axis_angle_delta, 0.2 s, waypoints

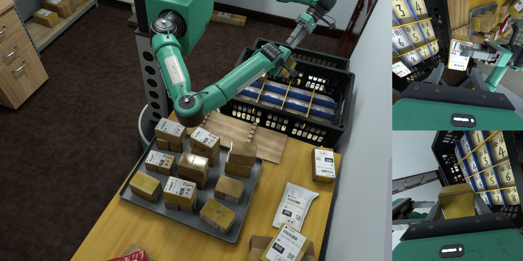R 576 -117 1027, 23 68 -70, -24 -66 -71, 73. L 575 -31 1083, -36 -60 -71, -24 -68 69, 68. Base. Camera 628 -1222 1916, -24 57 -79, 92 38 0

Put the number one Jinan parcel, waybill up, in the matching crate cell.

right position: 0.1 -0.1 -0.2; rotation: 0.18 0.85 -0.49 0.1; gripper: 7.0
left position: 0.0 0.0 0.0
